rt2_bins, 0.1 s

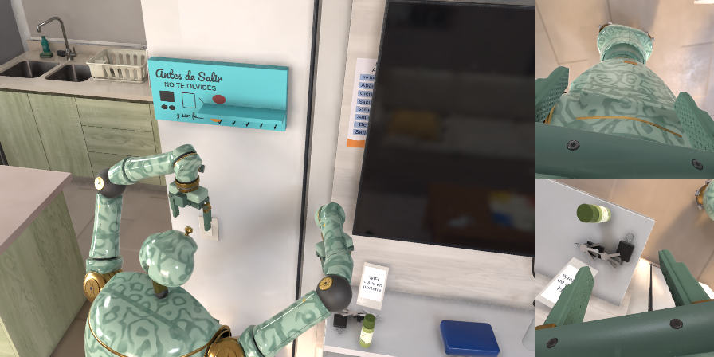R 509 -341 316, -4 -25 -97, -81 58 -12, 68. L 280 56 522, 0 0 -100, 0 -100 0, 110. Camera -525 -694 1404, 71 43 -56, 52 -85 1

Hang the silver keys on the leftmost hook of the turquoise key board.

0 139 121 114 124 130 143 97 128 128 128 128 128 128 0
